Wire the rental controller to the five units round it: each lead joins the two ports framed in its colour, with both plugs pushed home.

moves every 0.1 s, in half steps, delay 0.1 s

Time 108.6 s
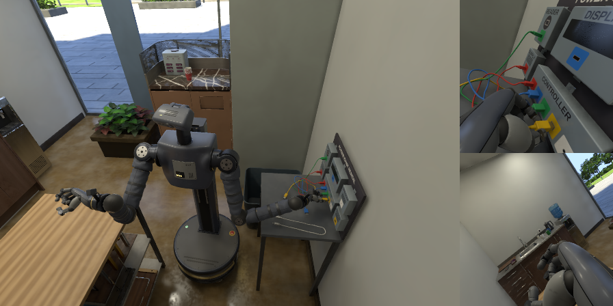C539 R328669391414516451448477583017t517524606i517569607m506543574r490541566l479539560e362737429 L628759469592538492490502401002t516464624i515439625m507455563r490457556l478458551e503764445

L499506498493502472500t501483493i503516494
Lt501489497i502510497
L502498499t501487496i502513496
L502498499499500498500t501485495i502515495
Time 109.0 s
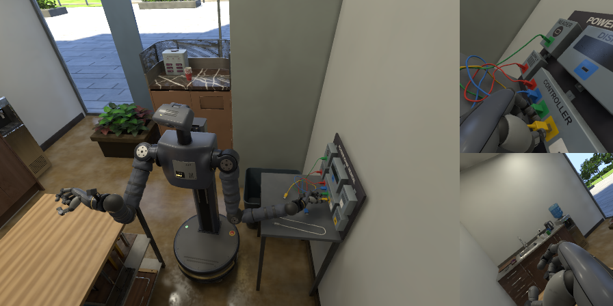C539 R328669391414516451448477583017t517524606i517569607m506543574r490541566l479539560e362737429 L628759468597521490489500401002t515464624i515438625m507455563r490457556l478458551e500765446

Lt502483494i503517494
Lt502481493i503519493
Lt503480492i504520492m499502502
Lm499500504
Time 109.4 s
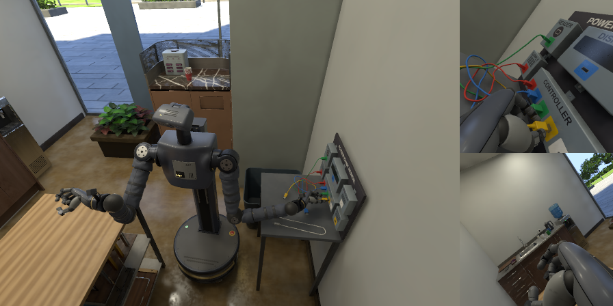C539 R328669391414516451448477583017t517524606i517569607m506543574r490541566l479539560e362737429 L628759468597521490489500401002t515463624i515438625m507455563r490457556l478458551e500765446

Lm499500504
Lm500500505
Lm500500505
Lm500500505
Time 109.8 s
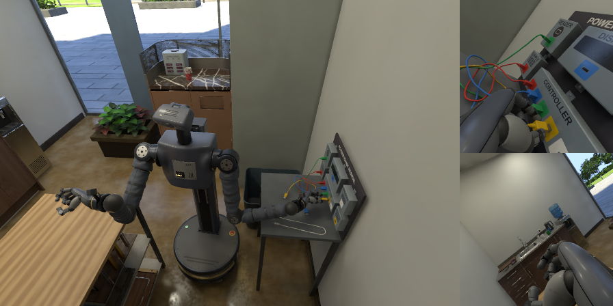C539 R328669391414516451448477583017t517524606i517569607m506543574r490541566l479539560e362737429 L628759468597521490489500401001t515463624i517438625m506456569r490457556l478458551e500765446

Lm500500504
Lm500501503
hold
hold
L503496498498498501500m500502506
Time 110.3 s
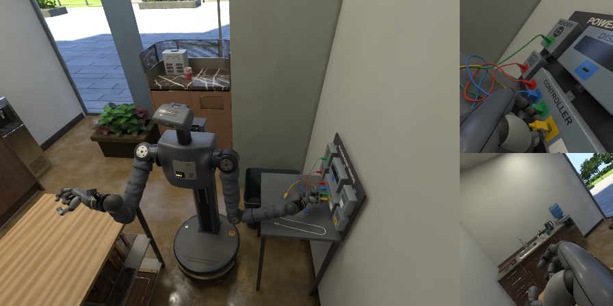C539 R328669391414516451448477583017t517524606i517569607m506543574r490541566l479539560e362737429 L628759468597521490490500401000t515463624i517438625m506457573r490457556l478458551e500765446

L507496496497496499500
L510496497m500502506
L514498496m500502506
L519498496m500502506
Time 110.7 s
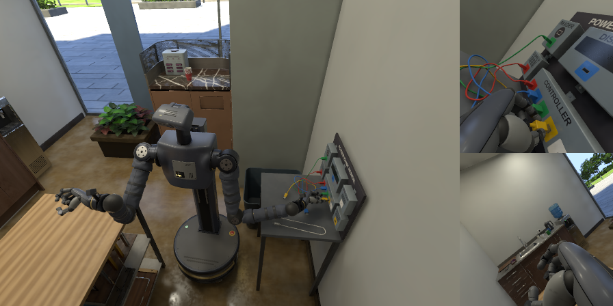C539 R327669391414516451448477583017t517524606i517569607m506543574r490541566l479539560e362737429 L628759468598521492492499400000t514463624i517438625m506461579r490457556l478458551e501764445

L523500496m499501507
L529500495
L534502494
L536506495
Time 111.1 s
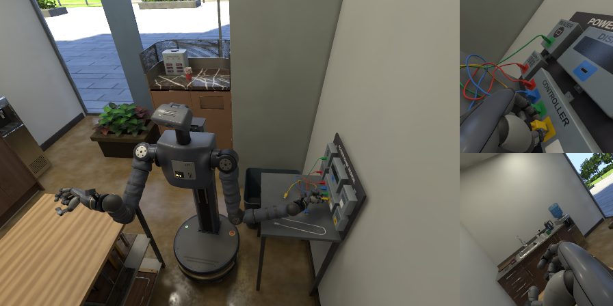C539 R327669391414517451448477583017t517524606i517569607m506543574r490541566l479539560e362737429 L630759468598520492492498400000t515462623i517438625m506463582r490457556l478458551e504764444

L534502494500502500500
hold
L528504496
hold
